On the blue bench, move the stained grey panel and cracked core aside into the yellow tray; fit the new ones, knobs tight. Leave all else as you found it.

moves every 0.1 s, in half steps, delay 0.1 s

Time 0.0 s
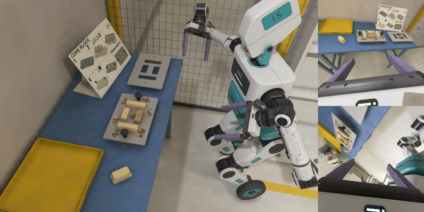C547 R548722551488565425589541520128e575736646 L562719437429559539530475592128e644742386

hold
R500496500 L500496500
R500488500e500488500 L500488500e500488500
R500478500e503476501 L500476500e500478500
R500466500e503466501 L500466500e500468500
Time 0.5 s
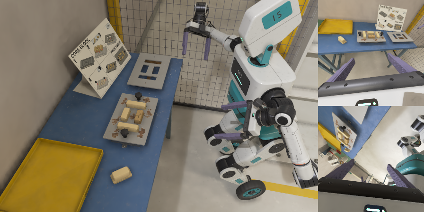C547 R548720551488565425589541520128e574735646 L562717437429559539530475592128e644741386

R500458500e497458499 L500458500e500458500
R500450500e492454496 L500450500e501448497
R500454500e493458497 L500452500e501452497
R500458500e496462498 L500460500e500458500
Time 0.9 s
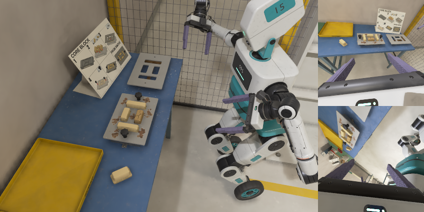C547 R548710551488565425589541521128e574726645 L562707437429559539530475592128e644731386

R500460500e500460500 L500462500e500462500
R500462500e503462501 L500464500e500464500
R500462500e500462500 L500462500e500462500
R500462500e500462500 L500462500e500462500
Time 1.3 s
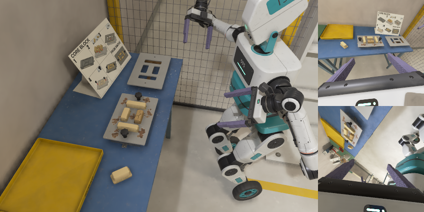C547 R548701551488565425589541521128e573717645 L562699437429559539530475592128e644722386

R500464500e501464502 L500464500e500464500
R500466500e500466500 L500466500e500466500
R500466500e500466500 L500466500e500466500
R500466500e500466500 L500466500e500468500
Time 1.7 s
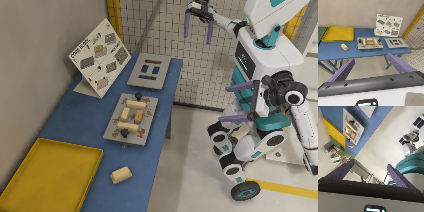C547 R548693551488565425589541521128e573709645 L562691437429559539530475592128e644714385

R500468500e503466501 L500468500e500470500
R499468498e503466501 L500468500e500468500
R500466500e500466500 L500466500e500466500
R500466500e500468500 L500466500e500468500
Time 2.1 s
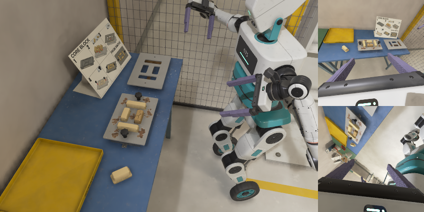C547 R548687551488565425589540520128e574702645 L562684437429559539530475592128e644707386

R500464500e500464500 L500464500e500464500
R500464500e500464500 L500466500e500466500
R500470500e503468501 L500470500e499470503
R500478500e511472505 L500478500e498482504
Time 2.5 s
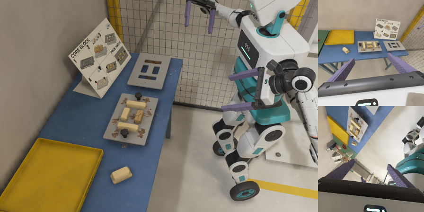C547 R548678551488565425589541520128e573694645 L562676437429559539530475592128e644699386

hold
hold
hold
hold
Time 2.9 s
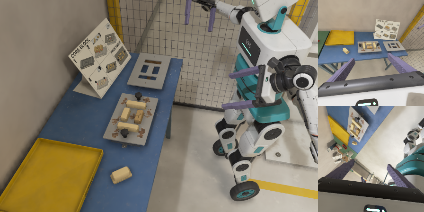C547 R548676551488565425589541520128e575690646 L562674437429559539530475592128e644697386

hold
hold
B500500504
B500500511
B500500520
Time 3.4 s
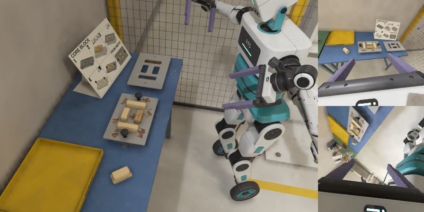C547 R548676551488565425589541521128e574690645 L563674436429559538529475592128e645697386

B500500530
R499500498 B500500539
L502500499 B500500547
B500500554
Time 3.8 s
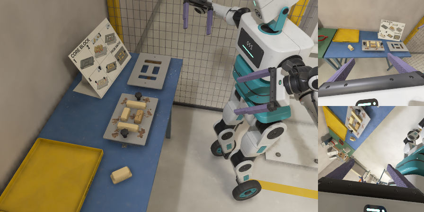C547 R545676541496565424586541530128e564690639 L572674429425559531520475595128e656697387

B500500560
B500500566
B500500571
R501498497 B500500575
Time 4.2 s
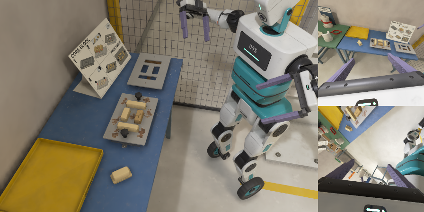C547 R543676523511565425579540546128e544690624 L592674418421559516501475597128e681697393

L502500499 B500500577
R500500500 B500500579
B500500580
B500500580
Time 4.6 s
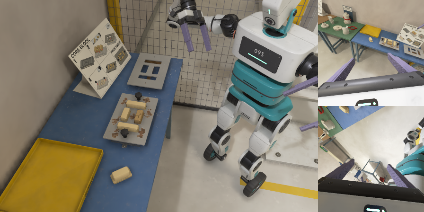C547 R546676500528565430566540564128e522690599 L618674410419559497478475594128e710697407

B500500578
B500500575
B500500571
B500500566
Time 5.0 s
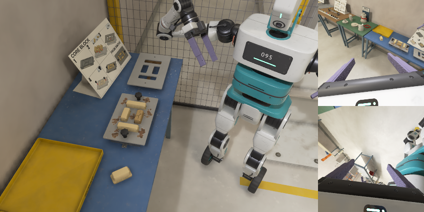C547 R554676479544565438549540577128e507690569 L645674409422559478456475586128e736697428

B500500560
B500500554
L498500501 B500500547
B500500539
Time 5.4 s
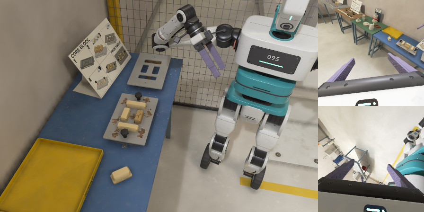C547 R563676465554565447534540585128e501690543 L665674412427559464441475577128e752697448

B500500530
R498500501 L497498499 B500500521
B500500512
R498500501 L497500499 B502500504
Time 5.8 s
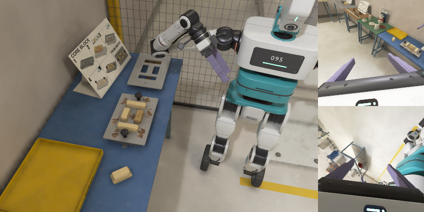C547 R568676459559565452527541587128e500690530 L674674415431559458435475572128e759697459

B510500500
B522500500
B535500500
B546500500
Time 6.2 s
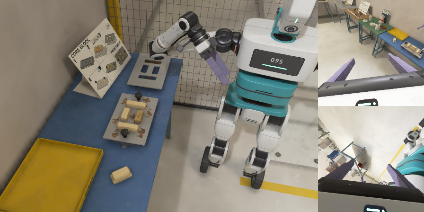C547 R566676454559565452527541587128e498690525 L672673409431559458435475572128e758696456

B554500500
B559500500
R500500500 B562500500
B562500500
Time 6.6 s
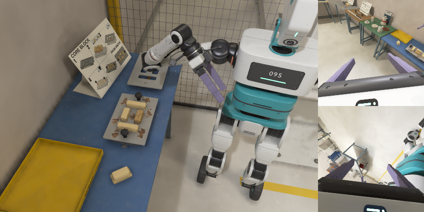C547 R559676434559565452527541587128e490690504 L665674389431559458435475572128e750696435

B558500500
B552500500
B544500500
B534500500
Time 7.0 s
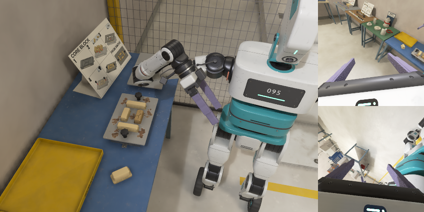C547 R549676407559565452527540588128e482690479 L655674362431559458435475572128e741696410

B522500500
L502498503
B501500497
B499500491
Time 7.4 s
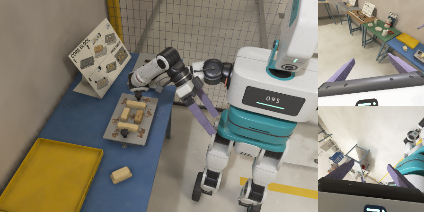C547 R546676399559565452527540588128e478690469 L653674354431559458435475572128e738696400

B500500483
B500500476
B500500469
B501500462
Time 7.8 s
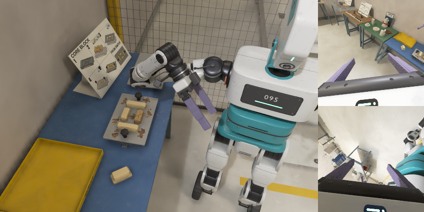C547 R544676403556565449531540586128e479690476 L648674353429559461439475575128e735696395

R498500501 L498500501 B501500455
B500500449
B500500444
B500500439
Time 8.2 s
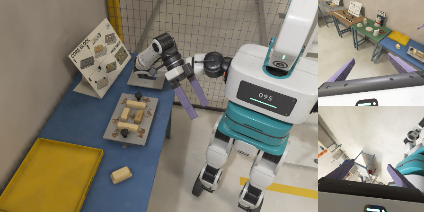C547 R535676415548565441544540580128e482690495 L630674350424559473451475583128e724696379

R500500500 L499500498 B500500434
B500500429
B500500426
B500500423
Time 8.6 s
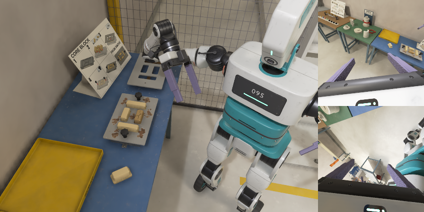C547 R527676433534565432560541569128e491690521 L606674349420559490469475592128e705696359

B500500421
B500500419
B500500418
B500500418
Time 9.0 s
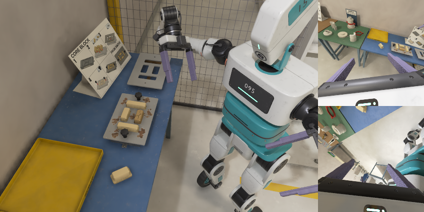C547 R522676456517565426575541553128e509690550 L579674355420559509493475597128e678696340

B500500418
B500500419
B500500421
B500500423
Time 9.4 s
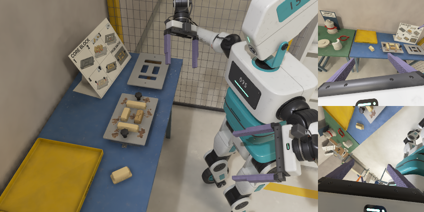C547 R523676479498565424586541532128e534690574 L553674368425559529517475595128e645696329

B500500425
B500500429
B500500433
B500500438
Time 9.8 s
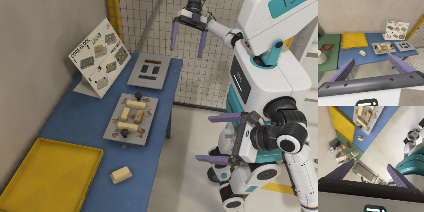C547 R529676497483565426590541514128e562690590 L535674382432559544536475590128e613696326

B500500443
B500500449
B500500455
B500500461
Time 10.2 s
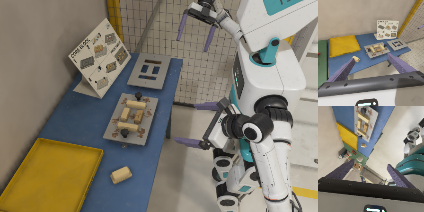C547 R536676512470565430591541498128e585690597 L522674398441559555551475582128e589696328

B500500467
B500500474
R499500498 L502500499 B500500482
L501500497 B500500489
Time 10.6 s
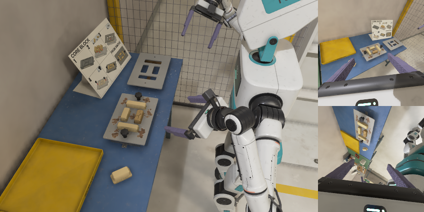C547 R542676521462565434591541488128e600690600 L516674409447559561560475576128e575696332

L501500497
hold
hold
hold
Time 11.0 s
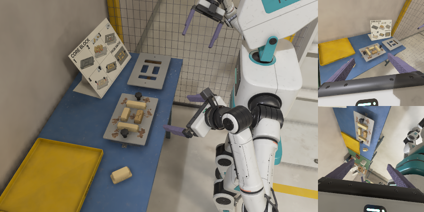C547 R543676522461565435590541487128e602690600 L515674410448559562561475575128e573697333

R497502499499502498460 L498502501501502502460
R487512499499512491460 L487518509501508509460
R474524498496526483460 L470536520501516516460
R457536497494540473500 L453554531499526527500
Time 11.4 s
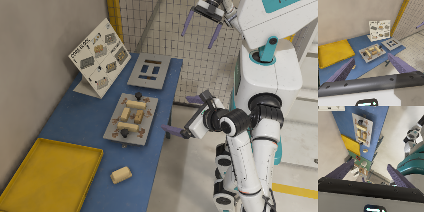C547 R541678522460566437591536481128e602690600 L513676411448556565565478572127e573700334

R446546497491550465500 L443568540493532536460
R443550497490556463460 L435578547484536542466
R443552497489560464472 L434580548476538544500
R441554498489562464500 L436576549468540543500
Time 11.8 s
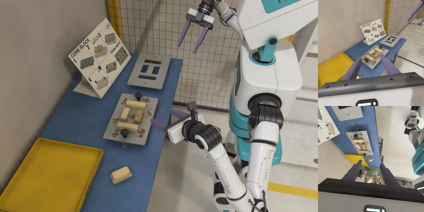C547 R529688521457574448583510445062e596689599 L500692420452548573585503553063e573713339

R441554498489562464500 L437574546461540540500
R441554498490564466500 L439570542459540536500e444468506
R443554497490564466500 L445566541458540535500e428488526
R443554497489564469500 L449562538456542531500e419502544
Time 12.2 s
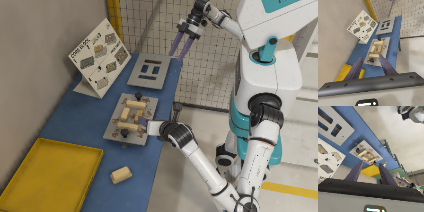C547 R517700520457582463547486413062e583689594 L487708431460557572590540518062e564709340

R443554497490566471500 L452560536454542528500e415504556
R445552496490566471500 L455556534453542524500e414502566
R446554495490566471500 L456554531451544520500
R445552496491566472500 L458552530451546516500
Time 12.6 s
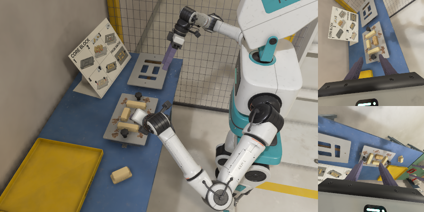C547 R504712519463590477495473404062e570690587 L476721439470573561579555472062e546710352

R446552497492566474500 L461550528451546513500
R447552496494566476500 L463548527453546509500
R448552494495568477500 L464548526453548505500
R448552494496568476500e457492449 L466546525452548500500
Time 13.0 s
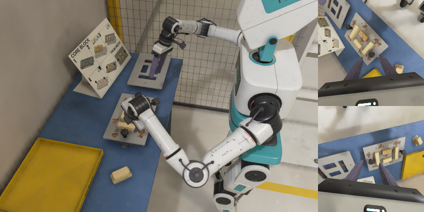C547 R492724518473596488444475421062e559692576 L468732445483590539556542429062e529706369

R448552494496568476500e457486445 L466544525455548496500
R446550495497568478500 L471538521458544494500
R448550494498568479500 L475532516464538493500
R451548491500564481500 L481522510474528493500
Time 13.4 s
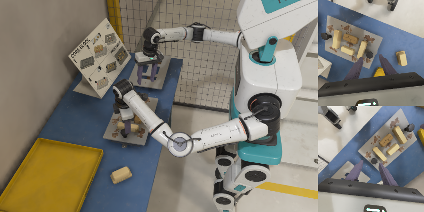C547 R481735517488599497408488461062e548690563 L461742450496599511527512404062e518697392

R457542493502556484500 L488514508482518495500
R468530495501542490500 L495508503490508499500
R478520495501528494500
R489510498501514497500 L500500500501500502500
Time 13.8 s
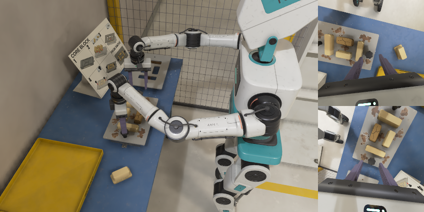C547 R473744516500600500400500499062e541689546 L459744451500600499515499401062e516691405

hold
hold
hold
R499524506500496500488 L497522507500494500488
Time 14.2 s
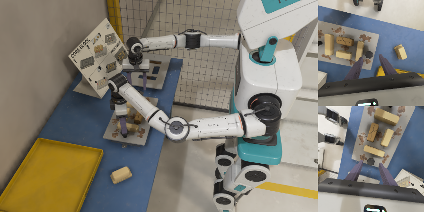C547 R472744515500600500400500502062e540688543 L459744452500600500515500401062e516692404

R498546508500494500500 L496546512500488500500
R499556510500496500500 L498556511500488500500
R500552507498496501500 L498552508500490500500
R501542504 L498542504
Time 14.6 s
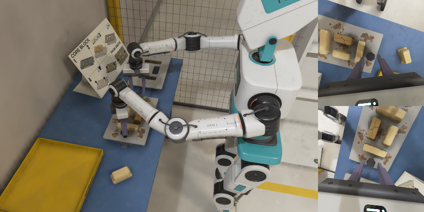C547 R472754517501600500400501499050e541692544 L458754454500600500523500403050e516695407

R499532503 L498534501
R500518500 L500518500
hold
hold
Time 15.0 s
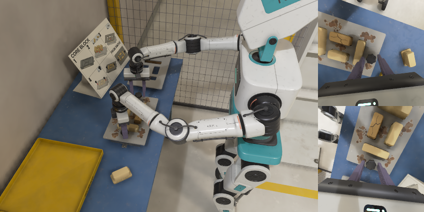C547 R472760518500600500400500498050e542696544 L458760454500600500524500403050e517698408

R500500500
R500500500500500500460 L500500500500500500460
R500500500500500500460 L500500500500500500460
R500500500500500500460 L500500500500500500460
R500500500500500500460
L500500500500500500462
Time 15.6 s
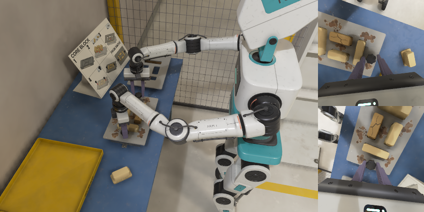C547 R472760517500600500400500498038e542696544 L458760454500600500524500403038e517698407

hold
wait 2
R500500500500494500500 L500500500500492500500
R500500500500458500500 L500500500500456500500
R500500500500420500500 L500500500500418500500
